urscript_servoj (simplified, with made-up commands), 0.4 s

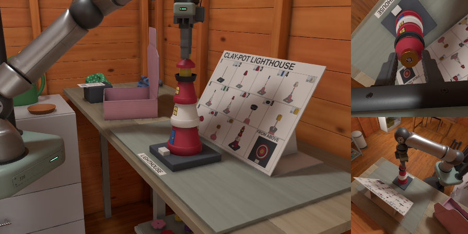R joints -52 49 -89 64 52 106 154, 577 132 298, 0 0 -100, -16 99 0, 36. Torso joints 448. Base. Camera 838 -707 392, -31 91 -29, 95 33 1
servoj([-0.9145, 0.8488, -1.5577, 1.1195, 0.9009, 1.8547, 2.6864])
rq_move(171)
set_torso([0.448])
set_base([0.000, 0.000, 0.0000])

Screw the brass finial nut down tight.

servoj([-0.9161, 0.8570, -1.5701, 1.1177, 0.9048, 1.8570, 2.7696])
rq_move(158)
set_base([0.000, 0.000, 0.0001])
